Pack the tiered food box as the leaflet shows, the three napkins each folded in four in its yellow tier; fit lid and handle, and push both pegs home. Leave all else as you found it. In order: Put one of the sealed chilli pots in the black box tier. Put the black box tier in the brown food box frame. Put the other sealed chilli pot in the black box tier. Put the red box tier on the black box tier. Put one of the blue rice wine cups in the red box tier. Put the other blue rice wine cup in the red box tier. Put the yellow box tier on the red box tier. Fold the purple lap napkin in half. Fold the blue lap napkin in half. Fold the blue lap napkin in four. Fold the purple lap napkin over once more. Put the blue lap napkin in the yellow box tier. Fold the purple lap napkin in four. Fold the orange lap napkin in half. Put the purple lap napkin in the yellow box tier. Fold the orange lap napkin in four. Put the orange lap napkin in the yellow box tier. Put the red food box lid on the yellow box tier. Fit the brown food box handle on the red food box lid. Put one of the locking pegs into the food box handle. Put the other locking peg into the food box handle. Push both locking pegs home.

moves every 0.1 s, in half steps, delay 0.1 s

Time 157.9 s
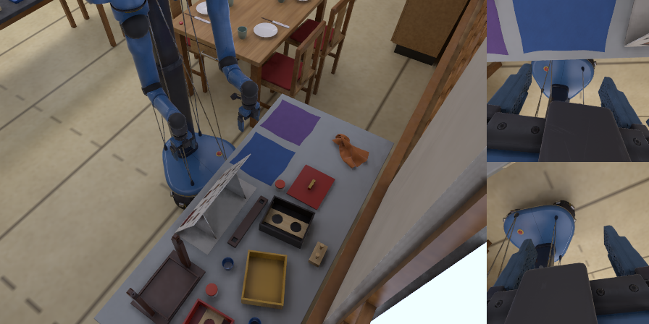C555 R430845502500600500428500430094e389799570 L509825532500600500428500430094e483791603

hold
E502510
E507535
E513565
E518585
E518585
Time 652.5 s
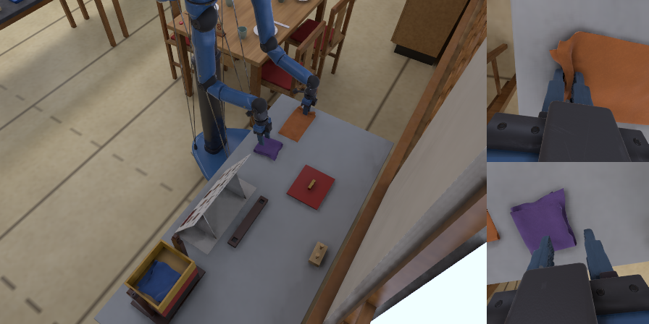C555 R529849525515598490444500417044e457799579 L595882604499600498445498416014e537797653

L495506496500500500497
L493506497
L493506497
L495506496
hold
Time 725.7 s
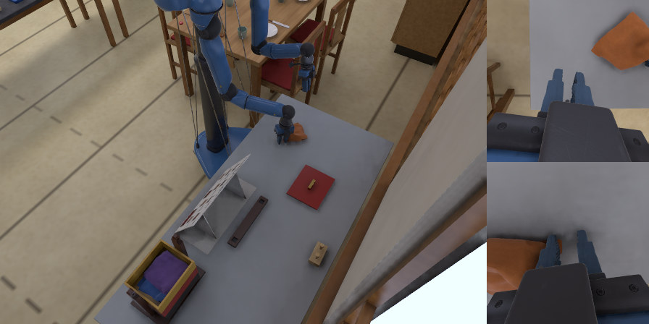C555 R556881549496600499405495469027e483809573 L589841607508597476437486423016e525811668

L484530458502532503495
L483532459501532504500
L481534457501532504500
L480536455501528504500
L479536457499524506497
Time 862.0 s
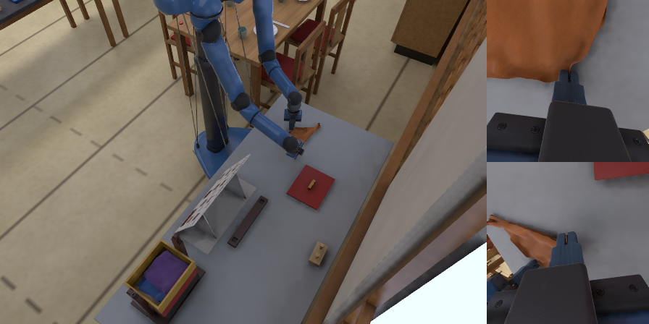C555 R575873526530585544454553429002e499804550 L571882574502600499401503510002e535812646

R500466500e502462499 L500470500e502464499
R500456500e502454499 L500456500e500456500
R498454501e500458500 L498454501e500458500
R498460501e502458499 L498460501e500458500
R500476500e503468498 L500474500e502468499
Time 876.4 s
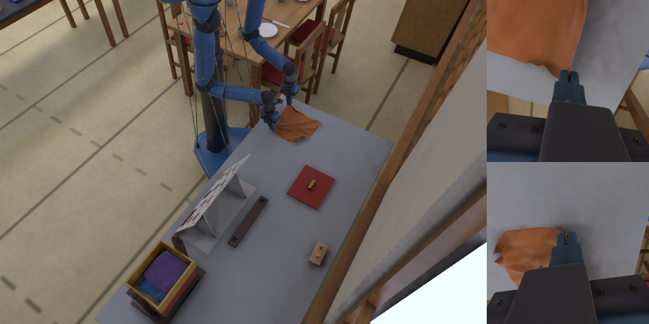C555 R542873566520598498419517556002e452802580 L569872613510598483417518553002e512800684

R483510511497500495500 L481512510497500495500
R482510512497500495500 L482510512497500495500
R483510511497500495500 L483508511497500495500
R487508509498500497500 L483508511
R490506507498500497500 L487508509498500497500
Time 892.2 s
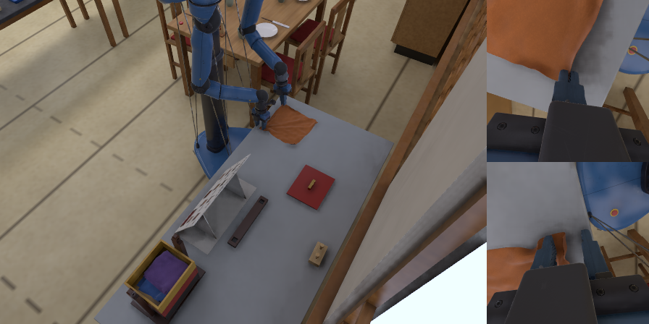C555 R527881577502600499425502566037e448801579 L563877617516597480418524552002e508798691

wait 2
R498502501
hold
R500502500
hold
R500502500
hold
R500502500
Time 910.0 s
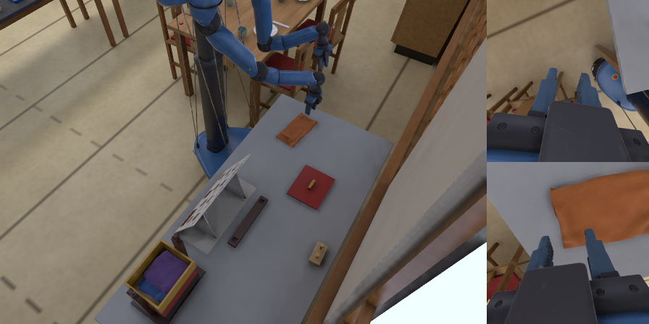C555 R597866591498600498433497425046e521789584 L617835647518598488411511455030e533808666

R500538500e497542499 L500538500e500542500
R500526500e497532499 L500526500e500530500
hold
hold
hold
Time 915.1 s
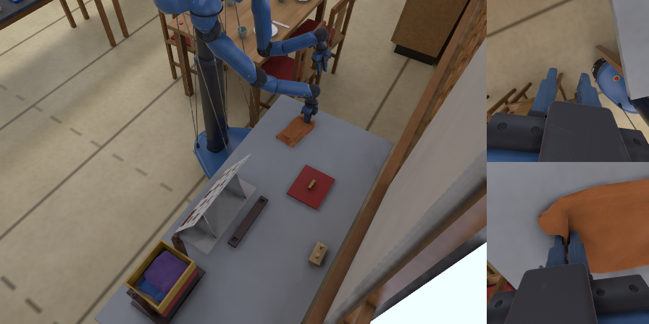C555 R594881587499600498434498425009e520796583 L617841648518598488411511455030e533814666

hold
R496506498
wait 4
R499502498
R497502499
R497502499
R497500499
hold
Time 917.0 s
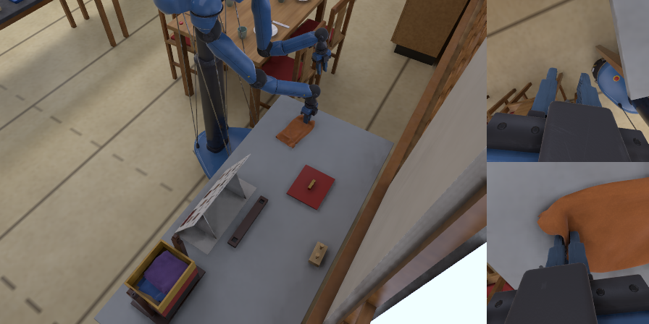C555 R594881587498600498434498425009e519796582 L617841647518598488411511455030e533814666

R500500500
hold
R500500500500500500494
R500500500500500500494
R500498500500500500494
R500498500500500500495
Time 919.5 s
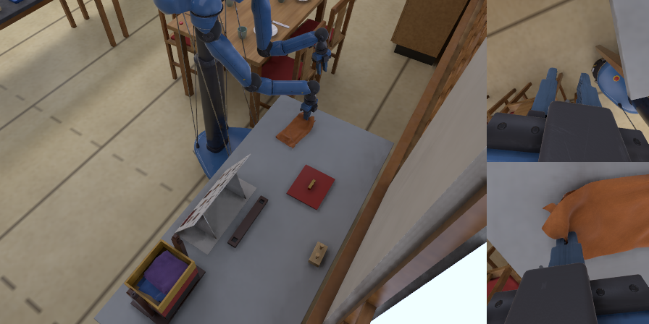C555 R592871584501600501433501426003e512801580 L617841647518598488411511455030e533814666

R485482484505500497500
R486482483506500494500
R485482481506500494500
R483484482505500497500
R483486482507500496500
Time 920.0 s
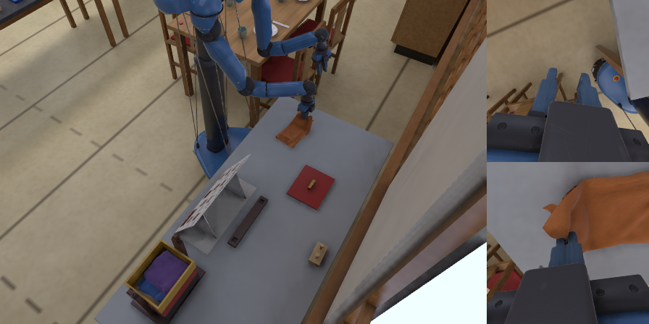C555 R588866580505600506433508426003e505805578 L617841647518598488411511455030e533814666

R483486482507500496500
R482488480506500494500
R482492480506500494500
R481496479507500493500
R481498479508500495500
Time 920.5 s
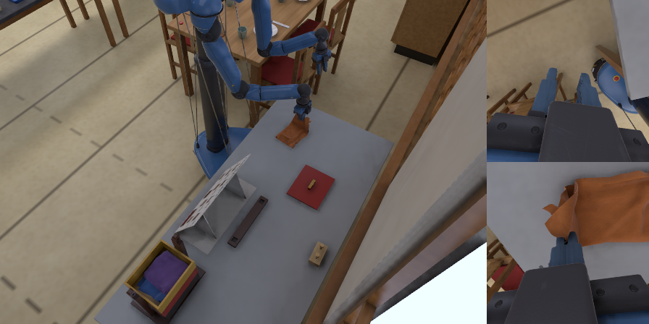C555 R582862574511599512434516427003e495809575 L617841647518598488411511455030e533814666

R481500479508500495500
R482502480507500493500
R481504479506500494500
R481502479506500494500
R481504479507500493500
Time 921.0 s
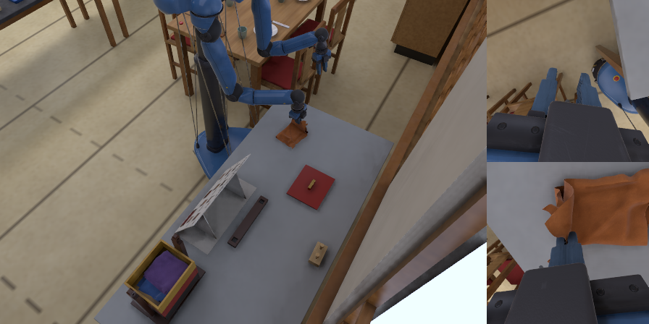C555 R577863568517597519435525428003e488811573 L617841647518598488411511455030e533814666

R481506479508500495500
R482508480508500495500
R482508480506500494500
R482512480506500494500
R483514482507500493500
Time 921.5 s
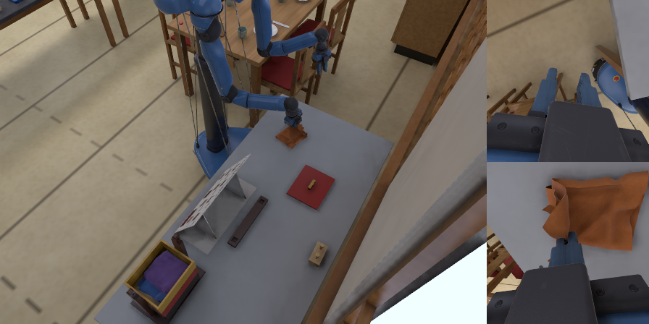C555 R572865563523594525437534430003e482812573 L617841647518598488411511455030e533814666

R485516484507500493500
R483516482507500496500
R486514483507500496500
R488512486504500495500
R488510489504500495500
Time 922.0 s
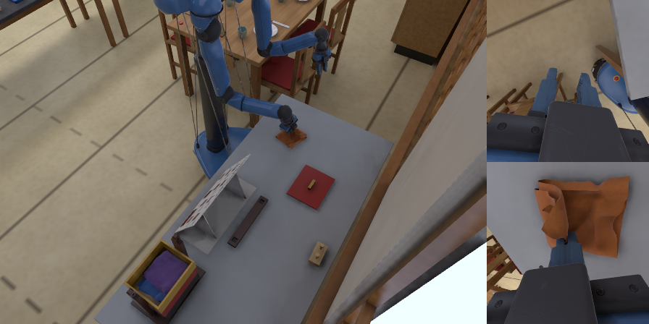C555 R568868558527591531439541432003e479813572 L617841647518598488411511455030e533814666

R490508492
R495504496502500499500
hold
hold
R501504497
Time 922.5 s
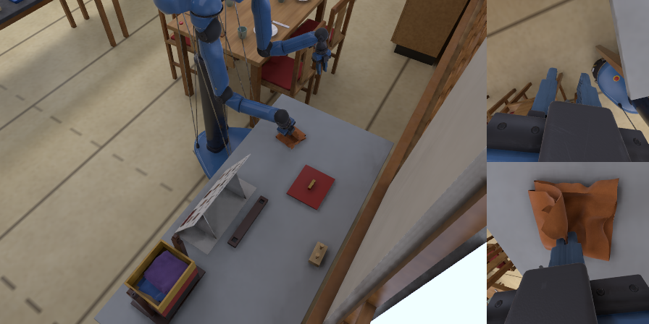C555 R566870557529590533440544433003e477813572 L617841647518598489411511455030e533814666

R497508495
R496510493
R493514493
R493516493
R494516494
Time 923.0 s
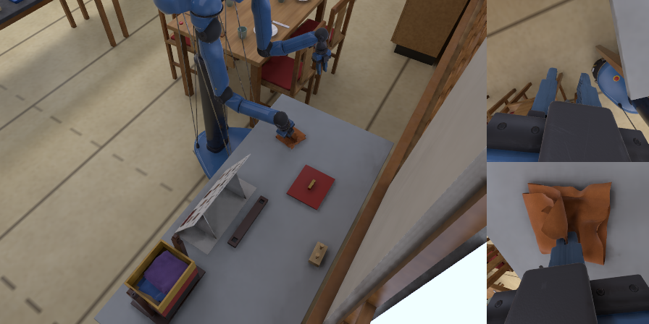C555 R565873555529590533440544433003e477813572 L617841647518598489411511455030e533814666

R497514495
R498514497
R498512497
R498510497498500501510
R498508497497500502506
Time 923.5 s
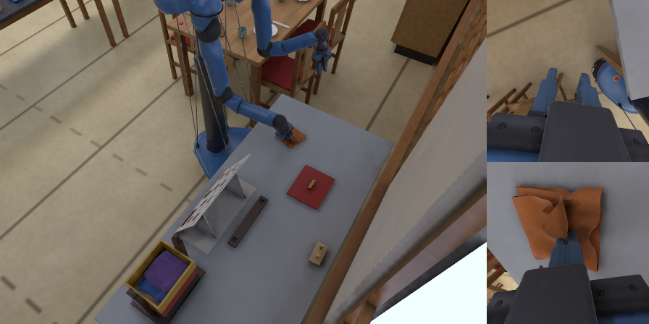C555 R564878554529590533440544433003e477813572 L617841647518598489411511455030e533814666

R498506497494500506513
R494504494488500510500
R493502493483500514508
R493500493482500517500
R492500491482500517500
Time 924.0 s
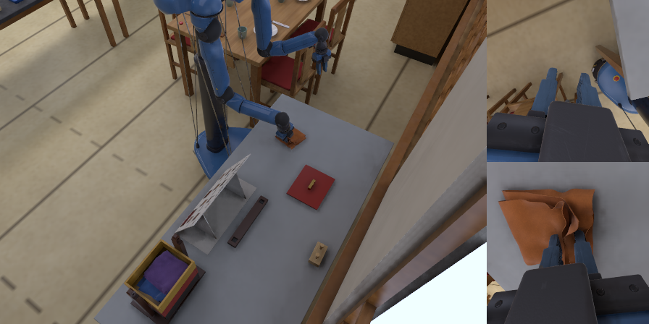C555 R563879552521595523437531429021e478813572 L617841647518598489411511455030e533814666

R490500488483500514500
R486500485486500512500
R485500481489500509500
R486500483489500509500
R485500484489500509500
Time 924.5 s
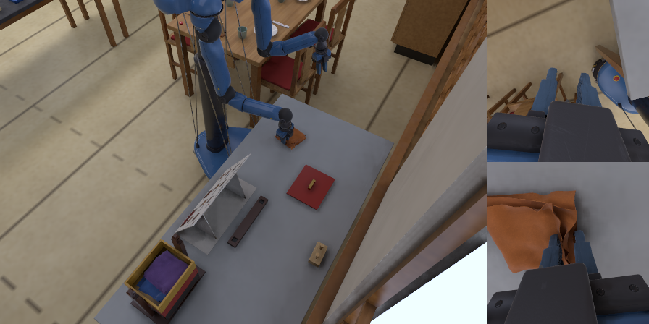C555 R559879548509599510434514426021e480813572 L617841647518598489411511455030e533814666

R485500484489500509500
R485500484489500509500
R487496484489500509503
R491486489
R495476496497500502505
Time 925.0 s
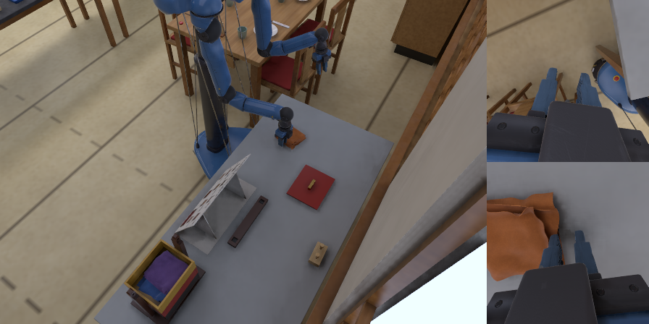C555 R556878544500600501433501425021e481813572 L617841647518598489411511455030e533814666

R496474498
R497476499
R500480500
R500486500
R500492500
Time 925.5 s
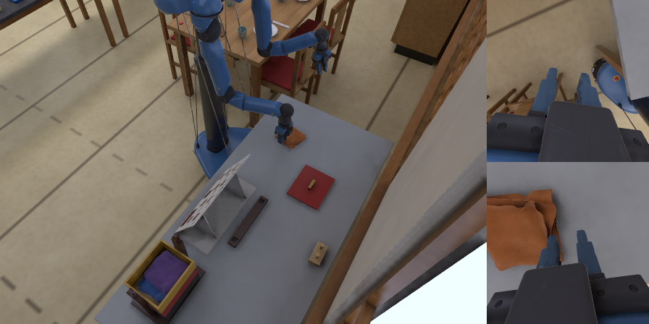C555 R555872544500600500433500425026e480813572 L617841647518598488411511455030e533814666

hold
hold
R507498507500500500503
R514496515500502500507
R521494522498502501500
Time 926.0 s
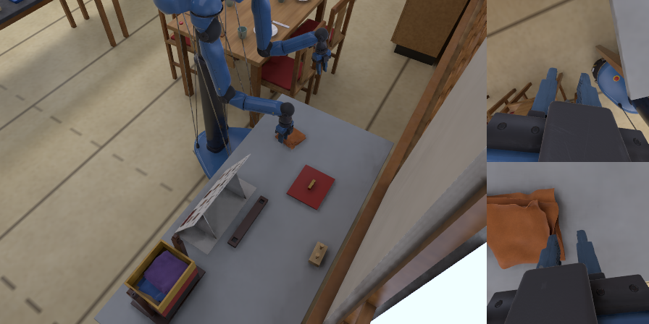C555 R556871545500600500433500426026e481813572 L617841647518598489411511455030e533814666

R529492529497502502512
R532492534498504504500
R536492536499504503505
R537496538498502501500
R535498539498502501504
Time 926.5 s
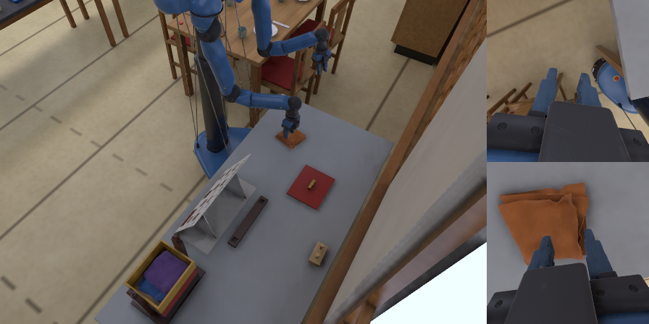C555 R565869553497600498431497428043e488811573 L617841647518598489411511455030e533814666

R534504540
R532508539500500500503
R532508534
R528508532
R522506526
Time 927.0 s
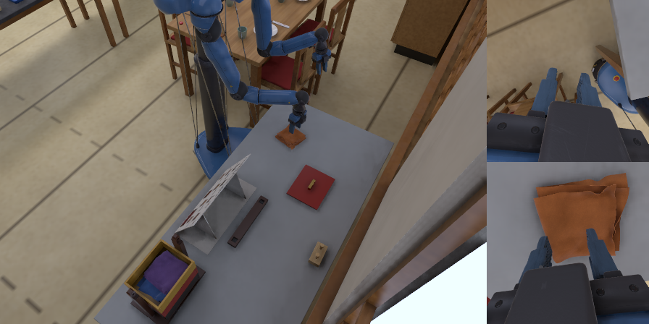C555 R574871563497600497430495428050e496809574 L617841647518598489411511455030e533814666

R517504518
R508502512
R502500503502500499503
hold
hold
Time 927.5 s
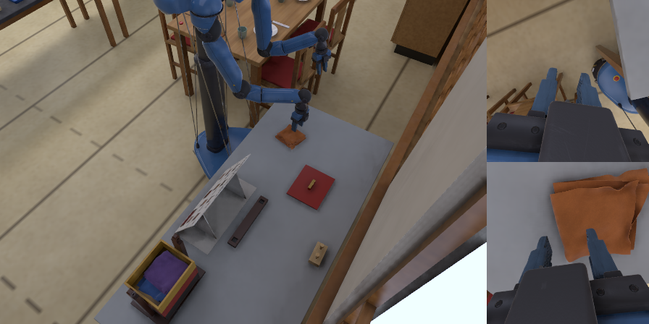C555 R577872567497600497430496428050e499807575 L617841647518598489411511455030e533814666

hold
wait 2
R498504501
R500510500
R500516500
R500518500
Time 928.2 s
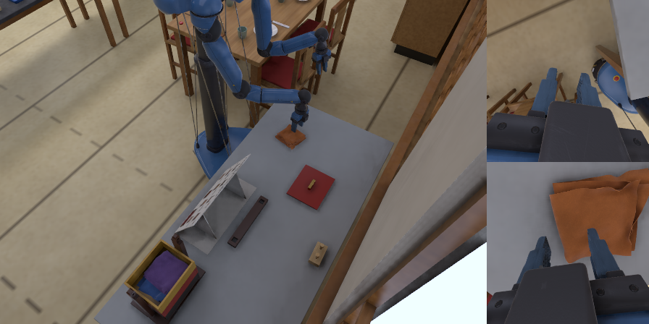C555 R577873567497600497430496428053e499807575 L617841647518598488411511455030e533814666

R501522502498500501500
R501522502
R500518500
R500514500
R500510500
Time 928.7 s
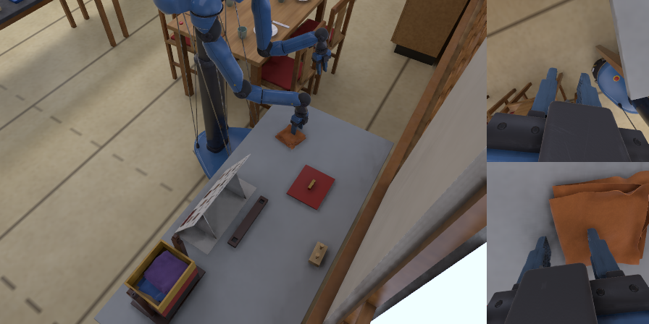C555 R577879567496600497431495428053e501807575 L617841647518598489411511455030e533814666

R500506500
R500504500
R500504500
hold
hold
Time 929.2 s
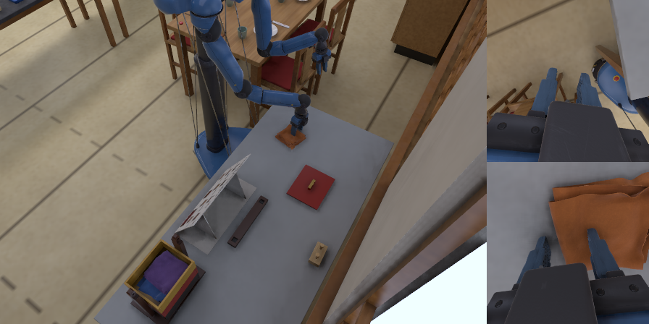C555 R578881567497600497431495428053e501807575 L617841647518598489411511455030e533814666

hold
R497500499
R497502499
R500504500
hold
R500502500
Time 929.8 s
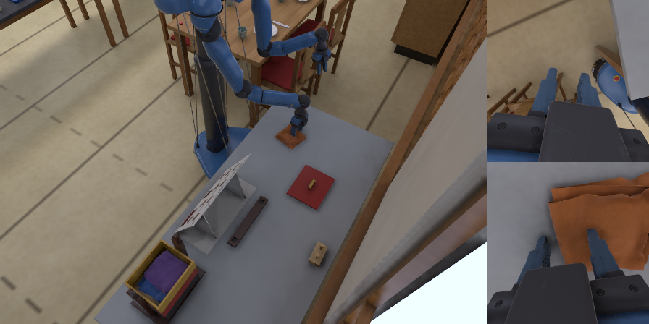C555 R577882567496600497431495428053e501807575 L617841647518598489411511455030e533814666

hold
R500502500
R500504500
R499504498500500500494
R496504498
R495504496500500500489
R494504494
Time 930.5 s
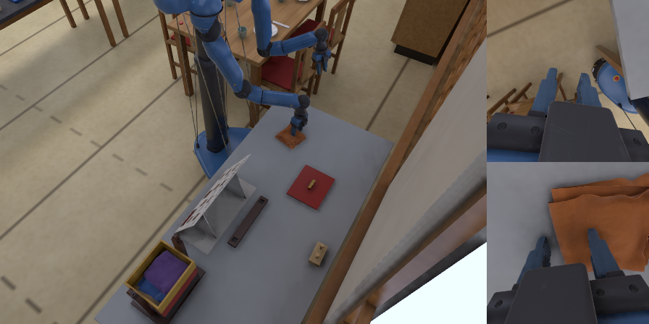C555 R577882567497600497431496428053e501807575 L617841648518598488411511455030e533814666

R493504493498500501493
R494504494
R495504496500500500494
R494504494
R495504496500500500495
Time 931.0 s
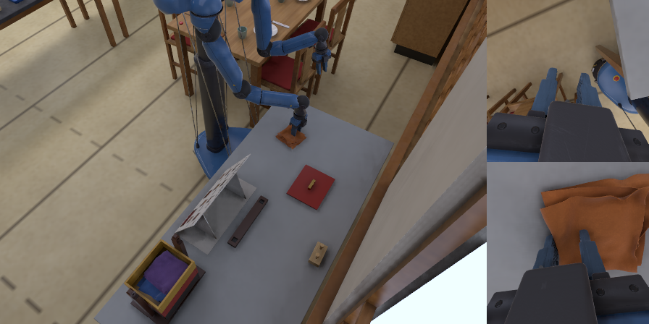C555 R576882566497600496430495428032e500807575 L617841647518598488411511455030e533814666

R495504496
R495504496500500500495
R494504494
R495506496500500500495
R494504494
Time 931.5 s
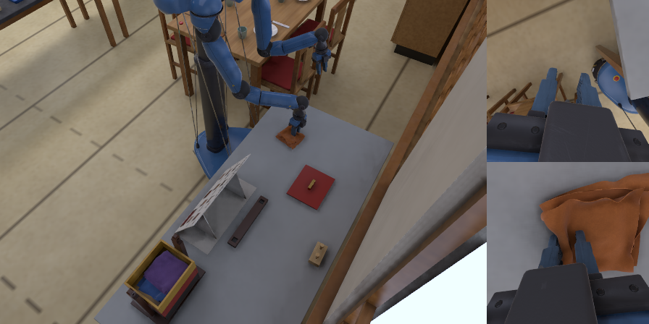C555 R575882564497600496430495428018e499808575 L617841647518598488411511455030e533814666

R494506494500500500494
R494506494
R492506496500500500494
R492506496501500502494
R494506494
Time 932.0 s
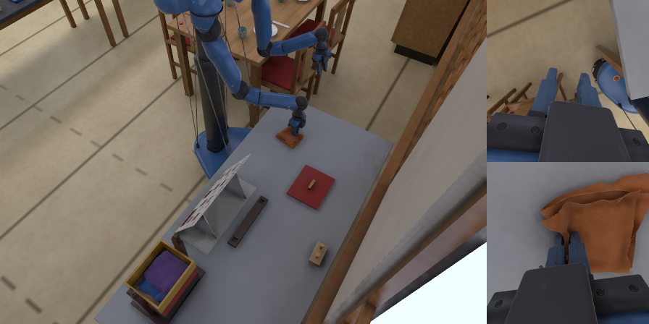C555 R574882563498600496430496428009e498808575 L617841648518598488411511455030e533814666

R494504494
hold
R496506498
hold
hold
hold
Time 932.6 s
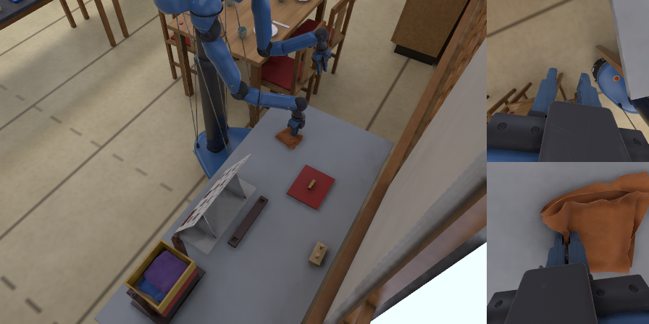C555 R573882563497600497430496428008e497808574 L617841648518598488411511455030e533814666

hold
hold
hold
R499500498500500500500
R497500499500500500504
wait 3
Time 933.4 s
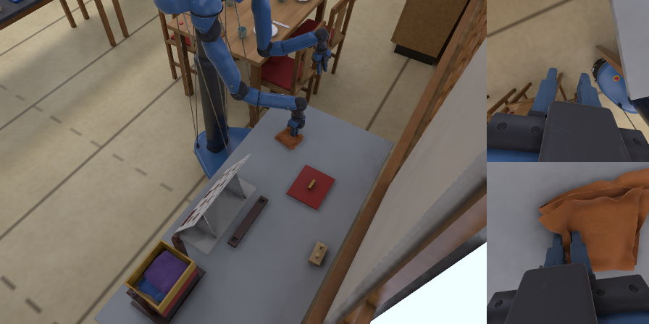C555 R573881562497600497430496428012e497808574 L617841647518598489411511455030e533814666

R498500501500500500494
R500500500500500500494
R500500500500500500494
hold
hold
R499502498500500500495
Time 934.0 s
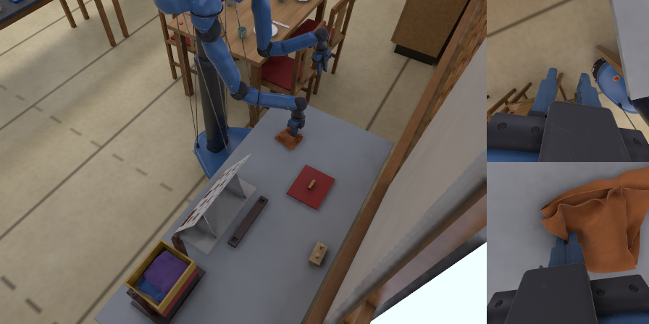C555 R573881563497600497430496428004e497808574 L617841647518598489411511455030e533814666

hold
R500500500
hold
hold
hold
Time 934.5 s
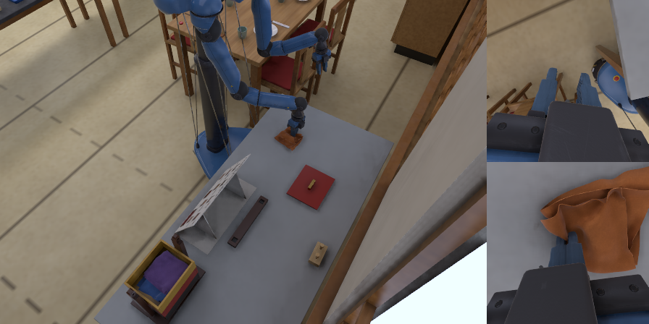C555 R573881562497600497430496428004e497808574 L617841647518598488411511455030e533814666

hold
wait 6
R499498498
R496494498
R496490498
R496488498
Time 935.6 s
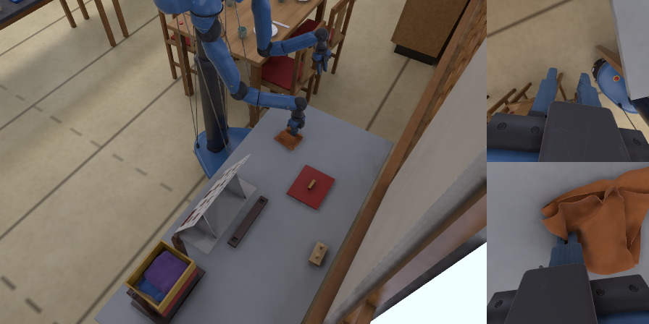C555 R573881562497600497430496428003e496809574 L617841647518598489411511455030e533814666

R495486496
R494484494
R494482494502502499500
R493480493502504499500
R492480491502506499500
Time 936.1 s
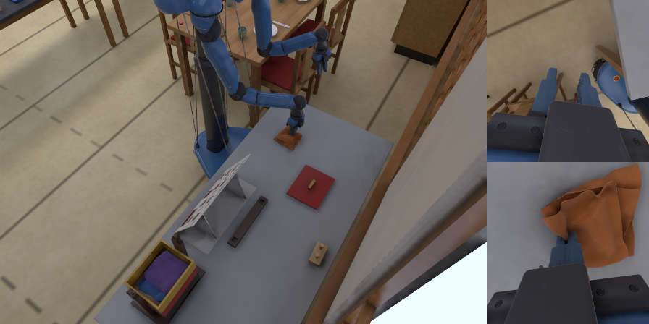C555 R571877561498600497430496429003e494809574 L617841647518598488411511455030e533814666

R492478491502508499500
R492478491502510499500
R492478491502510499500
R489478490501510497500
R492476491499510498500
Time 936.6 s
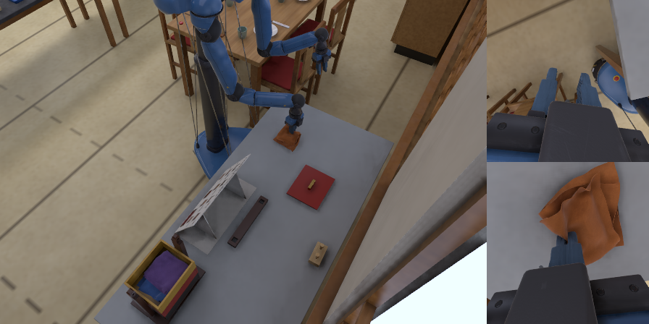C555 R569870558499600499424499435003e490811574 L617841647518598488411511455030e533814666

R490476492500512500500
R493474493501514497500
R491472494499516496500
R491470494498518497500
R489468495498520497500
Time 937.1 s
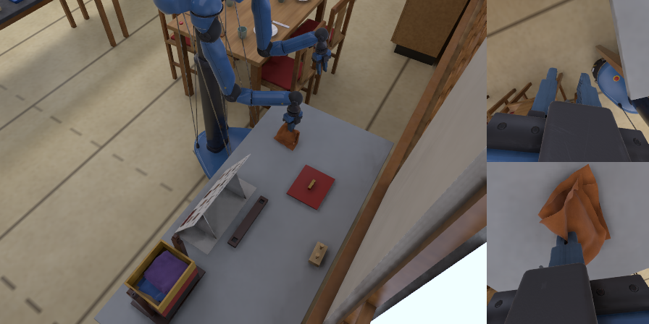C555 R566863556502600499416501446003e487811574 L617841647518598489411511455030e533814666

R491468494499520496500
R491468494499520496500
R491468494498520497500
R491470494498518497500
R492474496498516497500
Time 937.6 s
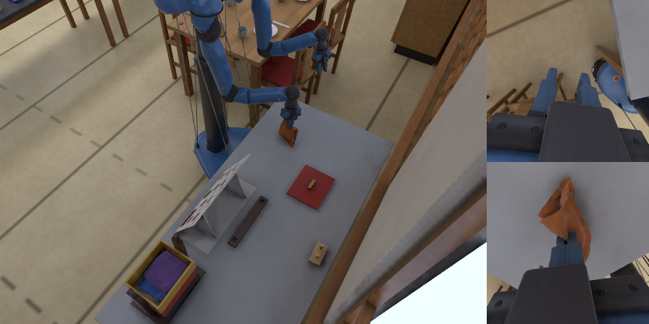C555 R564854555506600496407504463003e484812574 L617841647518598489411511455030e533814666

R493480497499514498500
R496484498499510498500
R499490498
hold
hold
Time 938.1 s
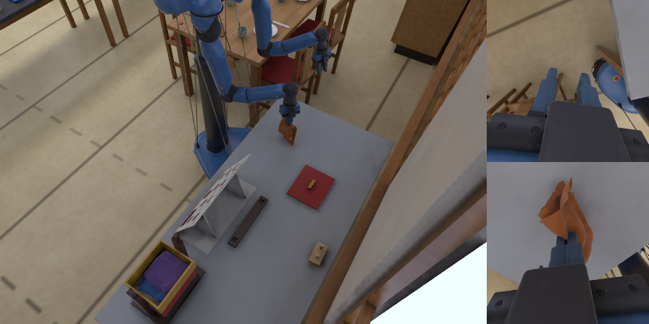C555 R563850554507600495404505471003e483812574 L617841647518598488411511455030e533814666

hold
hold
hold
hold
hold
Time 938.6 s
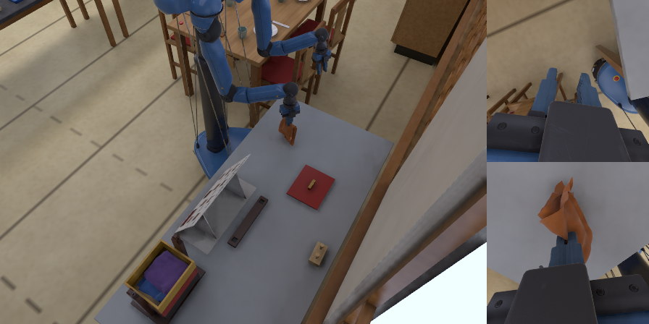C555 R563850554507600495404505471003e484812574 L617841647518598489411511455030e533814666

hold
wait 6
R500496500 L500496500
R500488500e500488500 L500488500e500488500
R500482500e500480500 L500482500e500480500
R498484501e498482501 L498484501e498482501
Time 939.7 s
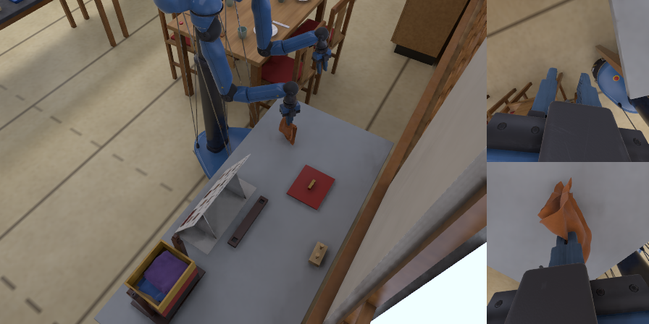C555 R563848554507600495404505471003e484811574 L617839647518598488411511455030e534813666

R498494501 L498494501
hold
hold
hold
hold
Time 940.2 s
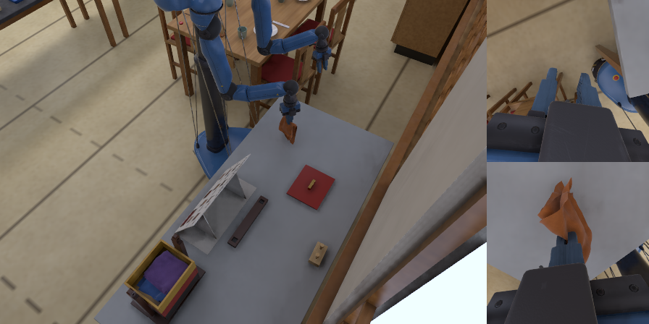C555 R563847554507600495404505471003e483809574 L617838647518598489411511455030e533811666

hold
hold
R497496499501506497500 L497498495497504499500
R495490496499510496500 L493496490496508498500
R494486494499512496500 L491494487495514496500
R491484494500516493500 L489494483493518497500
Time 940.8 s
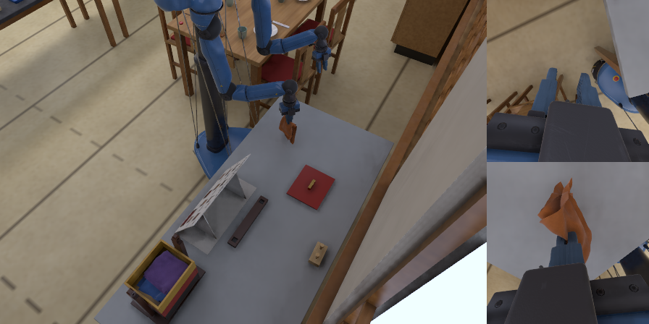C555 R562845553509599494403508477003e482809574 L616837646518597485409511461030e532811667

R490482492499520491500 L485492481492520496500
R490478492499522491500 L484492479491522494500
R490478492499522491500 L486492478489524495500
R489478490499522491500 L486492478489524495500
R489478490499522491500 L486492478491522494500
